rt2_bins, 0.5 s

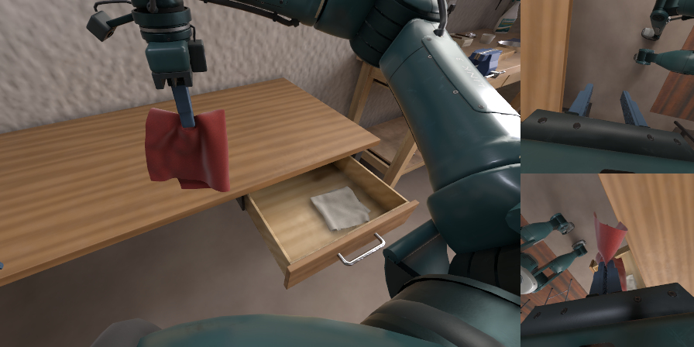R 466 -97 1108, 0 0 -100, 96 -28 0, 3. L 407 249 962, 0 -10 -100, -100 0 0, 50. Base. Head -29 43. Camera 102 -40 1303, 64 -35 -68, -48 -88 0

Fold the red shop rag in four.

0 144 166 136 127 129 162 243 128 128 128 128 128 128 138 128 128 128 128 128
